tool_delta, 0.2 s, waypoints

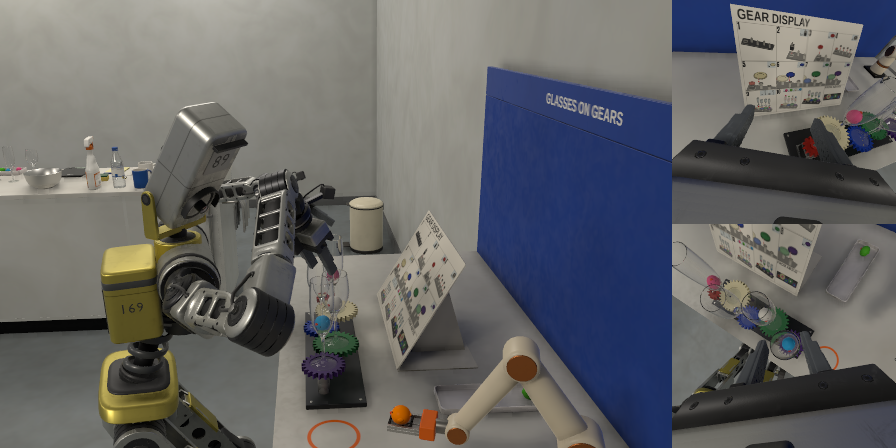R -39 458 1138, 35 87 36, 72 0 -69, 45. L -42 528 1597, 81 50 -30, -34 0 -94, 79. Base. Camera 769, -1 31 95, 100 2 0

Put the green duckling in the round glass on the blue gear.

R519528512498503503497 L500500500 B500500500
